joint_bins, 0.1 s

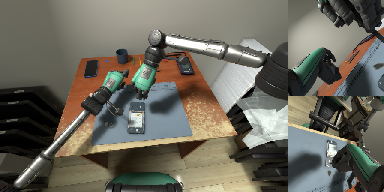R joints 92 22 -93 77 119 -83 -103, 462 -5 849, 10 6 -99, -89 46 -7, 0, tips 13 38 125, 21 48 122, 4 54 123, -9 33 67, -19 34 62. L joints 13 29 -27 104 -3 -8 23, 582 94 824, 73 -26 -63, -52 38 -76, 10, tips 17 -29 107, 18 -65 108, 6 -43 74, -10 -40 66, -21 -40 60. Torso joints 218. Base. Head 0 44. Camera 148 0 1259, 60 0 -80, 0 -100 0

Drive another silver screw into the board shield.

128 128 128 128 128 128 128 1 128 128 128 128 128 128 128 128 128 128 128 128 128 128 128 128 128 128 128 128 128 128 27 128 128 128 128 128 128 128 128 128 128 128 128 128 128 128 128 128 128 128 128 128
